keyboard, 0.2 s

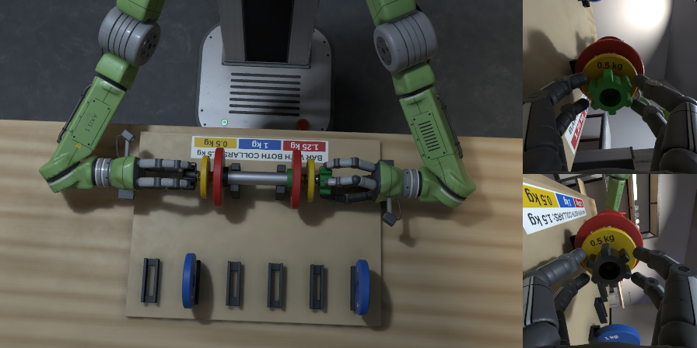R -154 1239 290, 100 0 -4, 0 -99 -15, 56, tips 18 -36 147, 18 36 147, -18 36 146, -18 -36 147. L 138 1240 280, -100 0 3, 1 -99 15, 56, tips 18 36 146, 18 -36 146, -18 -36 146, -18 36 146. Base. Camera 1327, 0 97 23, 100 0 0

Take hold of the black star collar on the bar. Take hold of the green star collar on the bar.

R> f1 k24 j1 x12 thumb 0 9 1 index 0 -9 0 middle 0 -9 0 ring 0 9 0 L> i24 l1 x12 thumb 0 -9 0 index 0 10 0 middle 0 9 0 ring 0 -9 0
